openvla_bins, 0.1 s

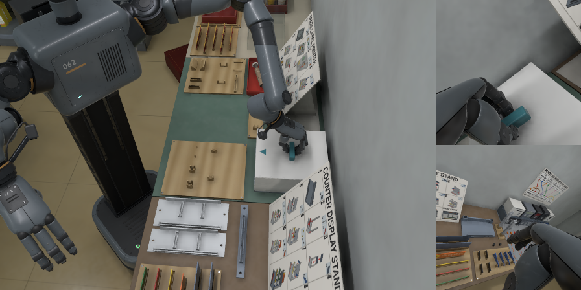R -318 166 723, 5 63 77, 65 57 -50, 96, tips 17 -13 122, 29 106 123, 6 107 125, -18 107 121. L 252 17 1287, 8 65 76, -99 -1 12, 12, tips 17 -33 123, 25 -61 125, 6 -61 124, -14 -42 57. Base. Camera 1125, -5 -63 -77

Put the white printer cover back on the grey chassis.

128 128 128 128 128 128 255 128 128 128 128 128 128 128 128 128 128 128 128 128 128 128 128 128 128 33 127 132 129 128 125 129 128 126 129 128 128 128 128 128 128
